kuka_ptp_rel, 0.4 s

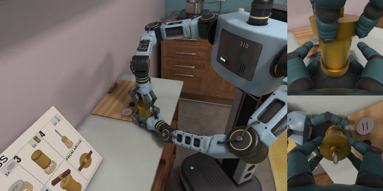R joints 75 50 -86 110 79 -87 120, 438 -181 101, 0 -1 -100, 50 -86 0, 49, tips 20 -32 130, 19 34 131, -19 33 131, -19 -33 131. L joints 50 13 -97 70 18 19 124, 439 -183 31, 17 -97 -18, -98 -18 0, 95, tips 19 55 131, 19 -56 131, -19 -38 134, -19 38 133. Torso joints 708. Base. Camera 672 512 694, -26 -76 -60, -93 36 -6

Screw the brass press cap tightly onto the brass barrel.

R: PTP_REL {A1 -1.59, A2 0.01, A3 1.51, A4 -0.08, A5 -0.73, A6 -0.32, A7 29.66}
R: GRIP(34.2)
L: PTP_REL {A1 -0.16, A2 -0.18, A3 -0.02, A4 -0.43, A5 -0.04, A6 0.26, A7 -0.07}
L: GRIP(95.4)
SET_torso({t1 1.7})
